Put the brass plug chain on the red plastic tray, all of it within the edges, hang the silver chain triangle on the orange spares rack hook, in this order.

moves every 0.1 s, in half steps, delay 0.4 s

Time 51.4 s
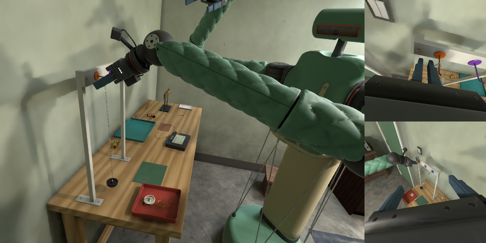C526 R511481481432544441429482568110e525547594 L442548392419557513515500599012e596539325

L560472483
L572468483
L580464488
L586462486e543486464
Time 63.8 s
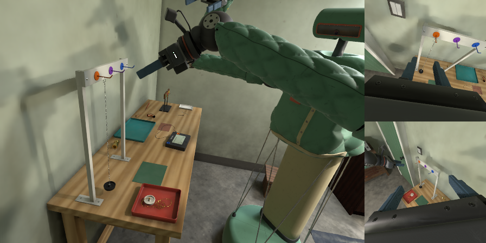C526 R511481481432544441429482568110e525548595 L475534385419558513515500599040e618534306

hold
hold
hold
hold
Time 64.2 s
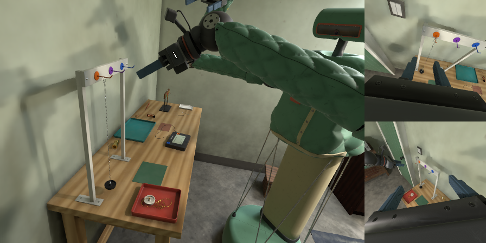C526 R511481481432544441429482568110e525548595 L475534385419558513515500599040e618534306

done
